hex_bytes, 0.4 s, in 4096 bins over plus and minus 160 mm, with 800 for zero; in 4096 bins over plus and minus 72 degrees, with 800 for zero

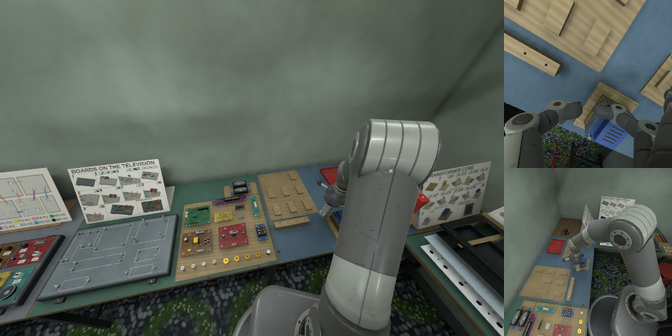R 379 728 470, 0 100 4, 78 -3 62, 16, tips 0 -20 158, 30 122 159, 0 18 160, -30 122 159. Base. Camera 824, 0 68 73, 100 0 0

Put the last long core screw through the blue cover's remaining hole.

A6A3898447F87E6B89E4E80080080080080080080080080080080D7FE800800800
